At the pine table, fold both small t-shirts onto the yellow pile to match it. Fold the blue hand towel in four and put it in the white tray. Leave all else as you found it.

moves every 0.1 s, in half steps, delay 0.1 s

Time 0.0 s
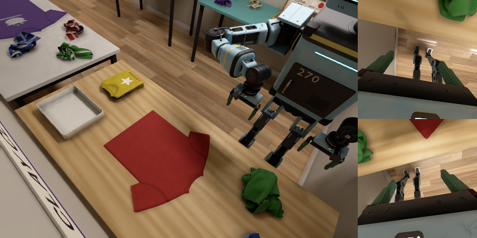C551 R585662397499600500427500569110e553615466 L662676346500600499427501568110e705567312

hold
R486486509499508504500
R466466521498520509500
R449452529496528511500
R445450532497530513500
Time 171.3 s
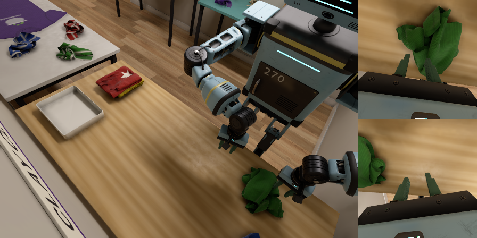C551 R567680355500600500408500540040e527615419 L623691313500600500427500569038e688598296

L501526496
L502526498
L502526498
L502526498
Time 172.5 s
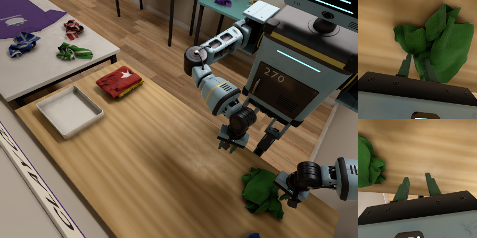C551 R567680355500600500408500540040e527615419 L623699312500600500427500569030e686602296

L500500500500498500492
hold
L500500500500500500490
L498500500500500500490
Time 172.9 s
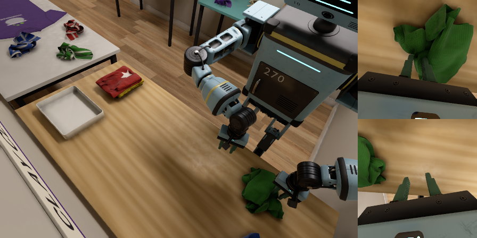C551 R567680355500600500408500540040e527615419 L623699312500600500427500568012e686603296

L496500503500500500494
L498500502500500500494
hold
hold
hold
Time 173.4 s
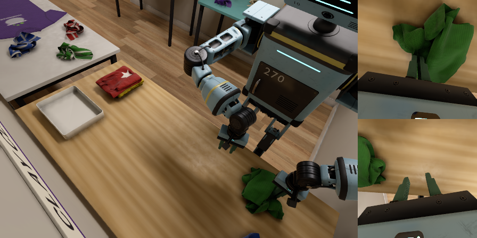C551 R567680355500600500408500540040e527615419 L622699313500600500427500568005e686603296

L500500500500500500490
hold
hold
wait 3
L495482503
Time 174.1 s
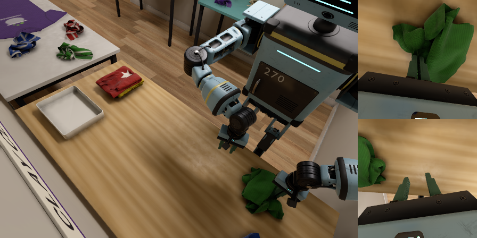C551 R567680355500600500408500540040e527615419 L622699313500600500427500568004e686603296

L487464509e492478500
L484456511
L484456511
L486456511
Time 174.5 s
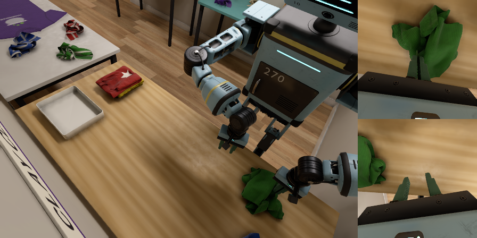C551 R567680355500600500408500540040e527615419 L620691315500600500427500568004e685598296

L486456511
L486458511
L486462511
L491476506
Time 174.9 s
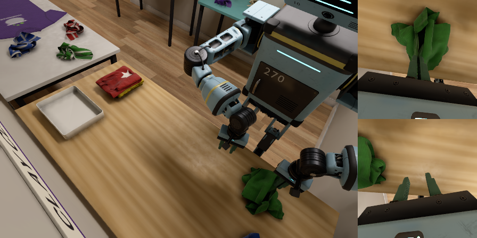C551 R567680355500600500408500540040e527615419 L616682317499600500427500568004e684594296

hold
L500500500
hold
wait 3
R495492513492494502503 L492474502496502503500e498480502
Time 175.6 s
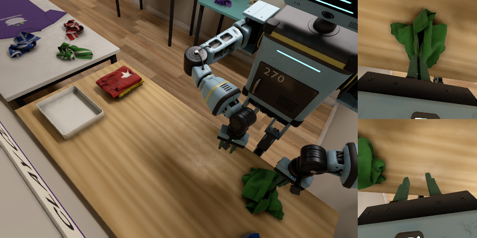C551 R567680355500600500408500540040e527615419 L616680317500600500427500568004e684594296

R488484529486488501505 L485446505493506507500
R483478536484484501500 L480432510490506510500
R485482536484484501500 L482438512491504508500
R484480534484484503500 L483436508491504508500
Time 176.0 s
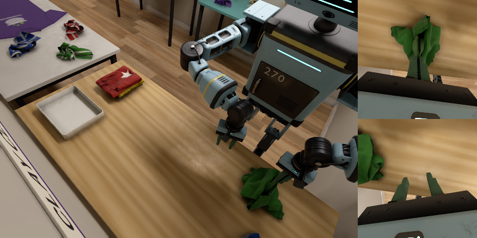C551 R565677361499600491405502531045e520613429 L613670319494600495429499571004e684588297

R484480532486486503504 L483436506492506510500
R486480533486486501500 L481436508492506510500e503466505
R487480535484484501500 L482436510492506510500e501466506
R485480536484484503500 L482436510490506510500e500466508
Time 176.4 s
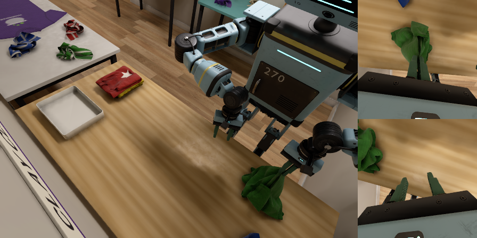C551 R562673368499598479402504520049e515611441 L609656320487599489432499573004e685581298

R484478534484486503505 L481436508490504510500
R486478531484486501500 L481434508492504510500
R486484533486484501500 L484440509493506507500
R486480533486484501500 L481436508491506508500
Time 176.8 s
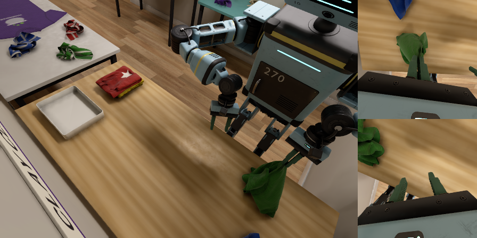C551 R559668375501595468400504508054e511610455 L605642322479596483435499576004e686575300

R486478533484486503504 L481434508490506510500
R487478535484486503500 L482434510492506510500e498466513
R487480535484484501500 L481436508492504510500e498464513
R486480533484484501500 L479436508492504510500e497468513
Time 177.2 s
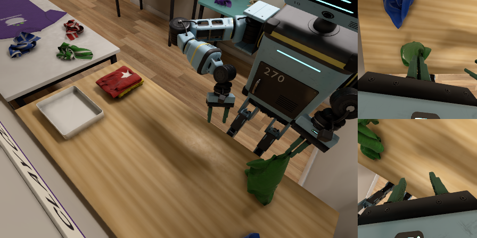C551 R555663383504590456400501495058e510608471 L601626324470593478438499579004e685568302

R488480531486486501500 L483440508491504508500e500474510
R492486520492492502500 L489460504493504506500
R497498507498498500503
R500500498
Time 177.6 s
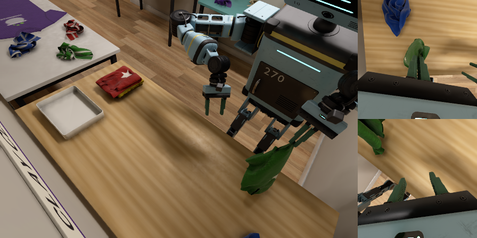C551 R554660388506587450401500488058e511607481 L598618326466591474440500580004e685564304

R500500498500500500500
hold
hold
hold
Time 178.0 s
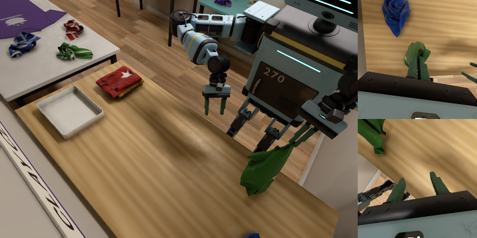C551 R554660388506586450401500488061e511607481 L598618326466590474440500580004e685564304

hold
hold
hold
hold
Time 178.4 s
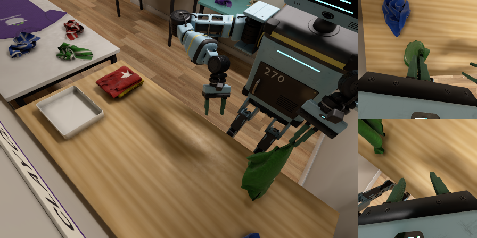C551 R554660388506586450401500488061e511607481 L598618325466590474440500580004e685564304

hold
hold
hold
hold
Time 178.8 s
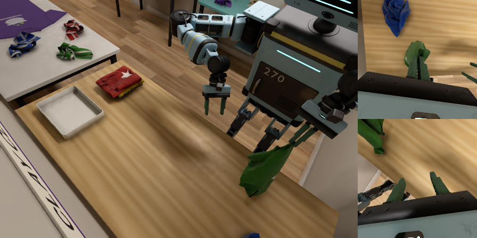C551 R554660388506587450401500488061e511607481 L598618325466591474440500580004e685564304

hold
hold
hold
hold
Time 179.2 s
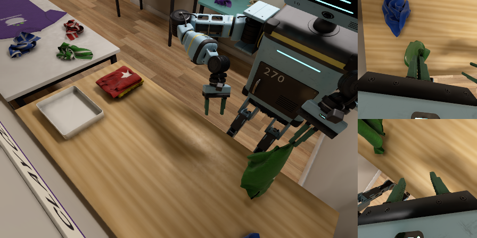C551 R554660388506587450401500488061e511607481 L598618325466590474440500580004e685564304

hold
hold
hold
hold
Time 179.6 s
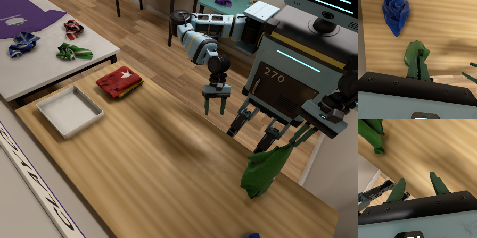C551 R554660388506587450401500488061e511607481 L598618325466590474440500580004e685564304

hold
hold
hold
hold
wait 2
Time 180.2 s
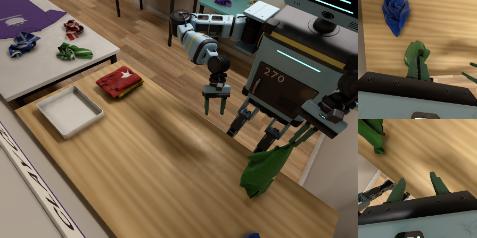C551 R554660388506587450401500488061e511607481 L598618325466590474440500580004e685564304

hold
hold
hold
hold
R490486500498500500505 L478492502500504502500
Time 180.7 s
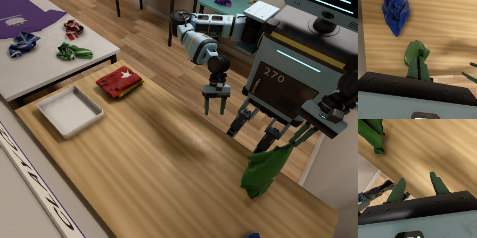C551 R554660388506587450401500488061e511607481 L598618325466590474440500580004e685564304

R478472500498498498512 L454484503500508502500
R472464502498498498500 L442480506498510502500
R472464502496500499506 L442480506496508503500
R474466501 L444480505499508504500
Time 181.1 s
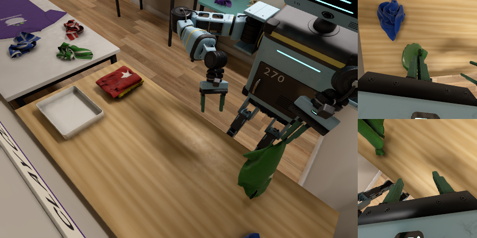C551 R548654388507585448401500487079e512603486 L587614326464590475445500583004e676562305

R474466501496498501506 L445480503499510504500e461492510
R473466499 L445482503498510502500e458490513
R471466500496498499507 L444482505498510502500e458490513
R472464502 L444480505499510504500
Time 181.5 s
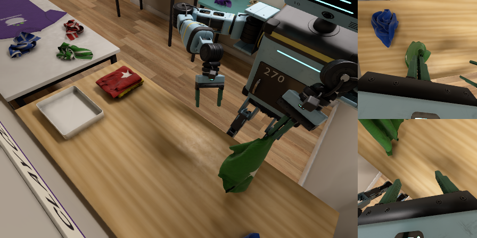C551 R543646388507584446401500486092e513600490 L575610327460589478451500587004e667561307

R474466501498500498506 L444480505499508504500
R474466501496500499500 L445482503498508502500
R473466499496498501506 L445480503496510503500
R474466501496498501500 L444480505497510505500
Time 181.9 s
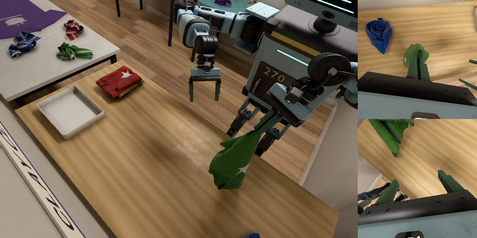C551 R537639388508583444401500486104e514598494 L563606328457588479456500590004e658560310

R474466501496500499506 L446482505499508504500
R480474500 L460486504498506502500
R487482498 L474490503498504502500
R494488499e499516494 L480492500498504502500
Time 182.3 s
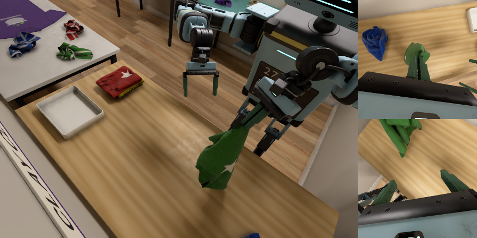C551 R533633389509581442401500485110e514597495 L554603329455587480461500592004e652561313

R496488499e496542493 L480492500500504502500
R492490500498500500500e498560490 L480494502e486496509
R490492502498502500500e501552494 L484494501500502500500e489494508
R493494504e502526498
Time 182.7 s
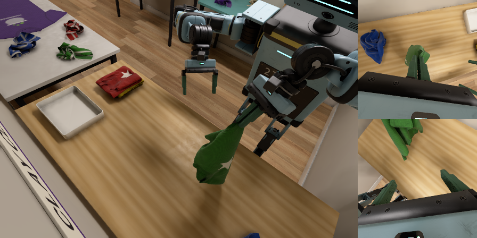C551 R531631389508581442401500486110e514607494 L550602329454587481462500593004e649560315

R498496500
L502502500
hold
hold
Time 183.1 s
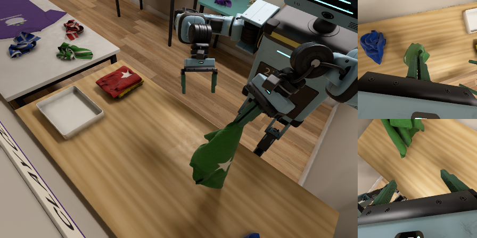C551 R531630389508581442401500486110e514608494 L550602329454587481462500593004e648560315

hold
hold
hold
hold
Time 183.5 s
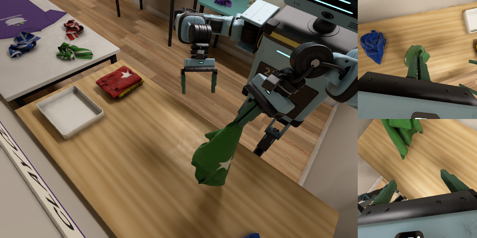C551 R531630389508581442401500486110e514608494 L550602329454587481462500593004e648560315

hold
hold
hold
hold
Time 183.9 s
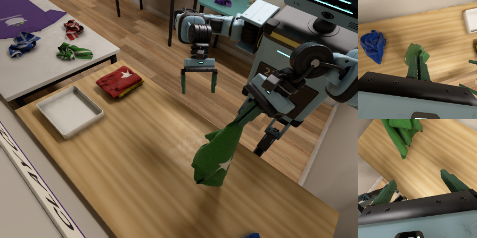C551 R531630389508581442401500486110e514608494 L550602329454587481462500593004e648560315

hold
hold
hold
hold
